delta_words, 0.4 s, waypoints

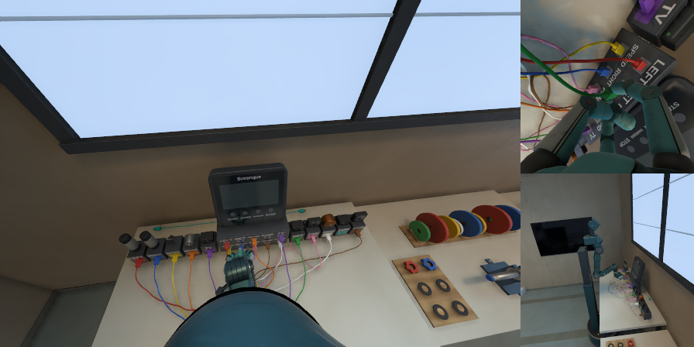R -79 742 256, -11 71 69, -13 -70 70, 25, tips 0 29 107, 14 8 149, -14 8 150. Base. Head -8 45. Camera 849, 0 71 70, 100 0 0

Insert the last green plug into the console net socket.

R left 1 down 10 away 20 cw 2 close 15t500500499i480488487m520488487
